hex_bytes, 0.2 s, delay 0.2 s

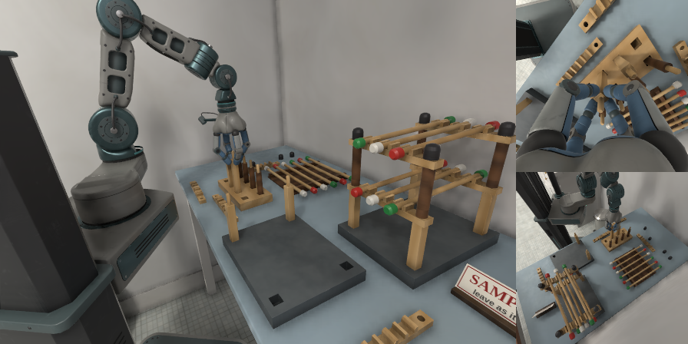R -109 277 835, 0 100 0, 89 0 45, 17, tips 0 -19 157, 17 0 157, 0 17 158, -19 0 158. Base. Camera 431, -4 37 93, 100 10 0

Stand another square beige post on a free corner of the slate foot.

611785761800800800FFF800800800800800800800800800800800800800800800
